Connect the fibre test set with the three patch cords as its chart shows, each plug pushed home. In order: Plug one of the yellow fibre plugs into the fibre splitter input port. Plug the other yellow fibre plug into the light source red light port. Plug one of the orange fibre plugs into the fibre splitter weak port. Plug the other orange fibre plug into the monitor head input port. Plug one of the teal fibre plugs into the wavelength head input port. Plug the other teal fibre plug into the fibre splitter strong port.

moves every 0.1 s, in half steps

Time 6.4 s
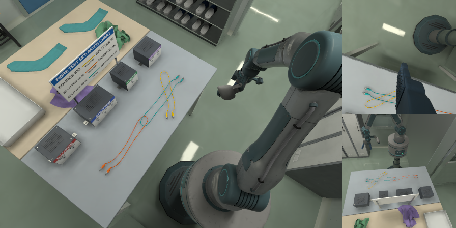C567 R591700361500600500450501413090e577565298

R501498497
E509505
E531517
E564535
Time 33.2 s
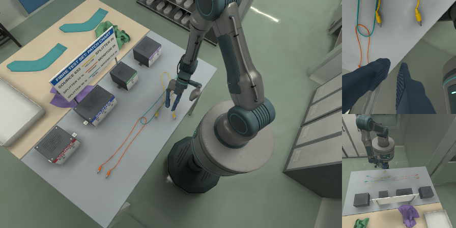C567 R516734350474577441591500459017e540590377

hold
hold
hold
R503508503496496500500
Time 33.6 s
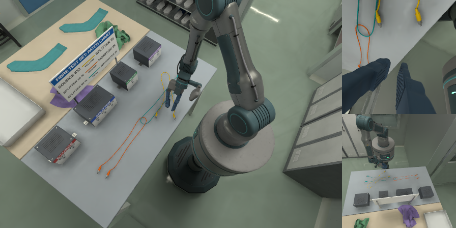C567 R516734350474577441591500459017e540590377

R509520509491488500500
R513536518481478497500
R517546525474470496500
R523558528467464493500
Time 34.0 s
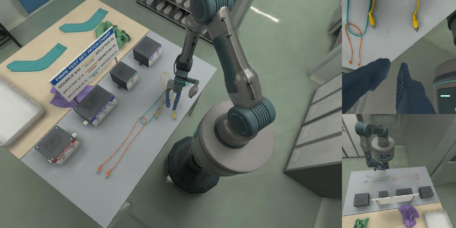C567 R518741354484569429596494473017e538603385

R526562527467460490500
R527568521470464488500
R524570515475470490500
R517556503486482493500
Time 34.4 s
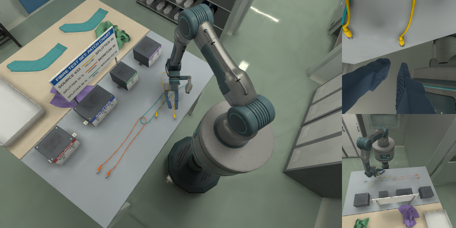C567 R524755359509551414599484501017e531630393

R507536493
R502516489
hold
hold
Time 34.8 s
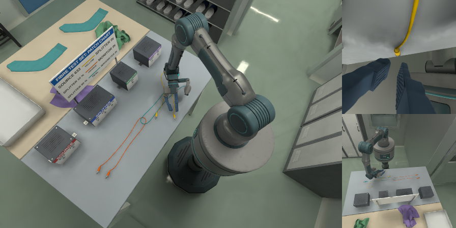C567 R525760358513549414598482504017e530637394

hold
hold
hold
hold
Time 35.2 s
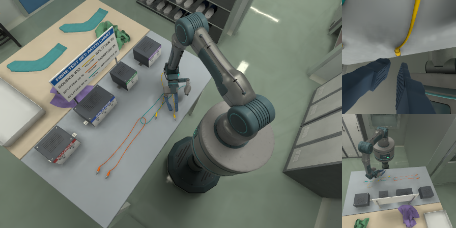C567 R525760358513549414598482504017e530636394

hold
hold
hold
hold
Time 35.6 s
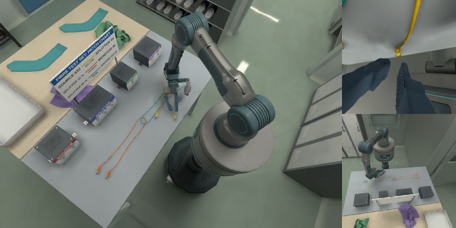C567 R524760358513550414598482504017e530636394

hold
hold
hold
hold
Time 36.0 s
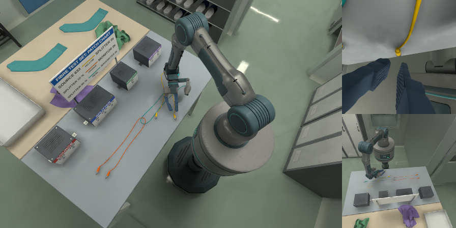C567 R524760358513549414598482504017e530636394

hold
hold
hold
hold
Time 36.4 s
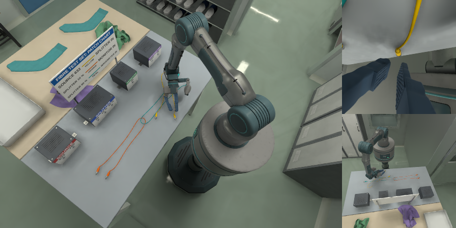C567 R524760358513549414598482504017e530636394

hold
hold
hold
hold
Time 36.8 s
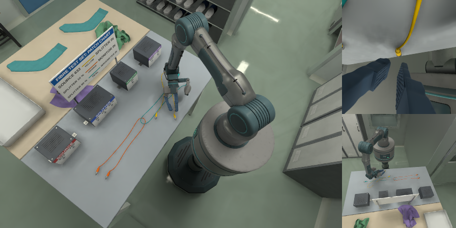C567 R524760358513549414598482504017e530636394

hold
hold
hold
hold
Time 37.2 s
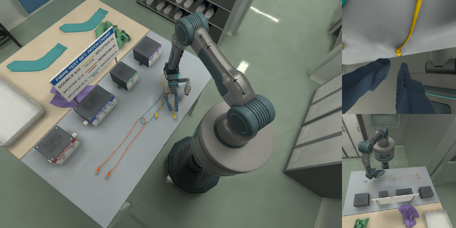C567 R524760358513549414598482504017e530636394

hold
hold
hold
hold
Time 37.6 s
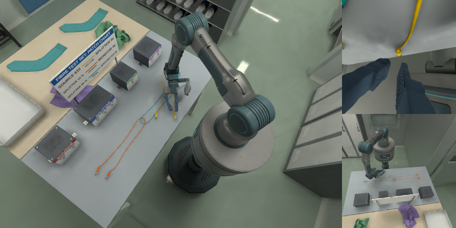C567 R524760358513549414598482504017e530636394

hold
hold
hold
hold
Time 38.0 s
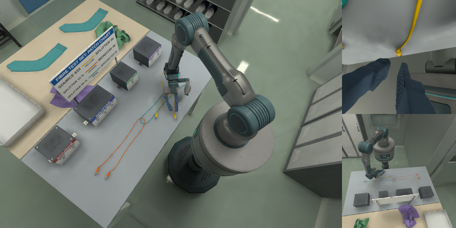C567 R524760358513549414598482504017e530636394

hold
hold
hold
R502500489500500500506
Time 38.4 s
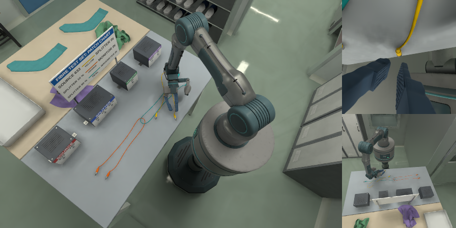C567 R524760358513549414598482504017e530636394

R502504479
R505510469
R506514464500500502500
R507520472
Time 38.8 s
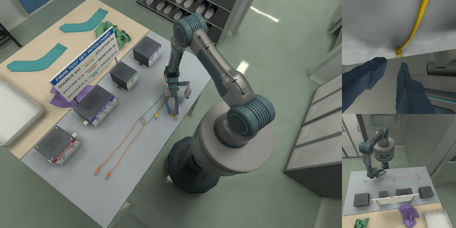C567 R525763353512549414598483504023e528638393

R508522485
R507522493
R504518497
R502510498
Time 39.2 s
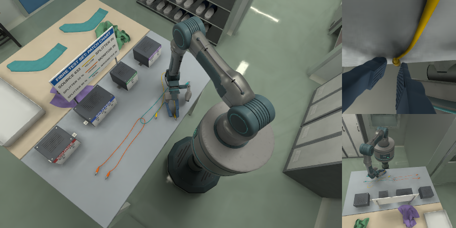C567 R526767351512549414598483504023e528642393

R502502498
hold
hold
hold
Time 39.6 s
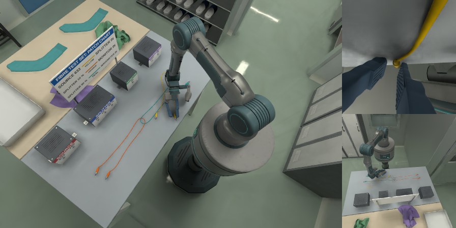C567 R526768351512549414599484504023e528642394

hold
R501504496502500498483
R503506495
R503508495
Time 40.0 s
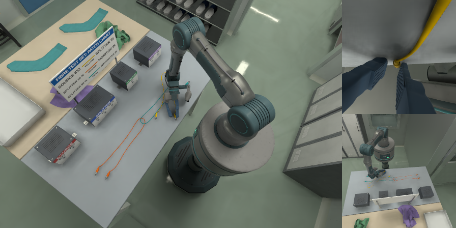C567 R526768351512550414599483504014e528642393

R501506496
hold
hold
hold
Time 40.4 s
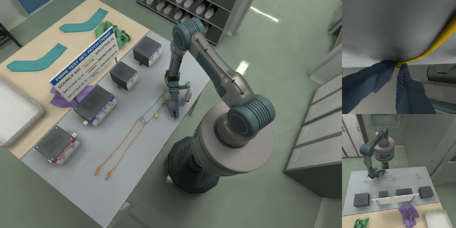C567 R526768351512549414598483504010e528643393

hold
hold
hold
hold
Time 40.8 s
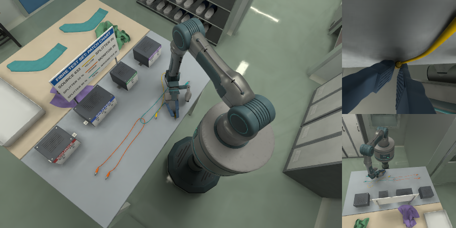C567 R526768351513549414598482504010e528643393

hold
hold
hold
hold
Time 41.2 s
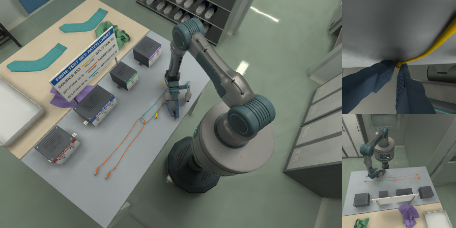C567 R526768351513549414598482504010e528643393

hold
R501490496
R499472496
R491450495500508500500
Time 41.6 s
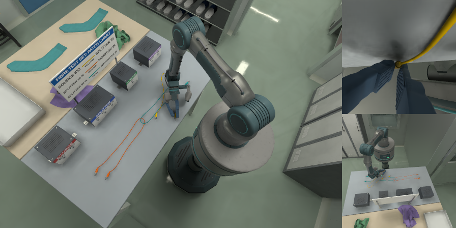C567 R526766351512550414598483504010e528640393

R478440492500520500500
R450444483500534502500
R420454476501544504500
R402464474500554506500
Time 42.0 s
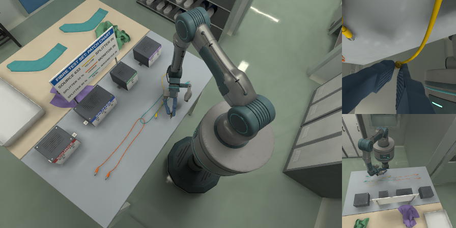C567 R516755348493551414597484483010e529629391

R395470474500558506500
R396476476503562505500
R398482476503562505500
R403486479504562505500
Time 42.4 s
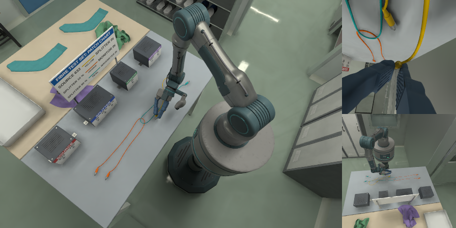C567 R494750343457551426582487444010e526623387

R407490480504560504500
R408494484505560504500
R408496484505562503500
R410500483507562504500
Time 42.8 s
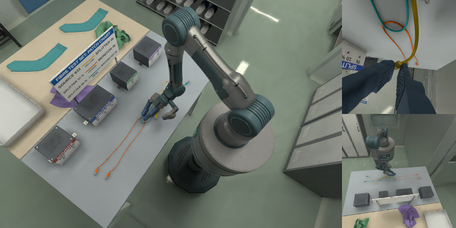C567 R477749340432551448556490418010e515621377

R411502483507560503500
R410502485508560503500
R411502485508560502500
R409502484508562501500
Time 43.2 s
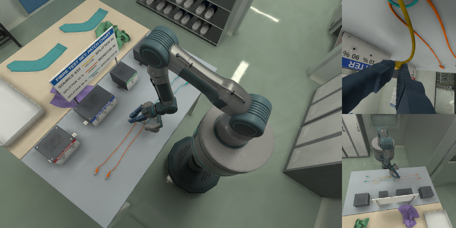C567 R458750337416552483516494402010e496623352

R409502484508562500500
R403502485508562500500
R399506488508560499500
R399508499506554499500
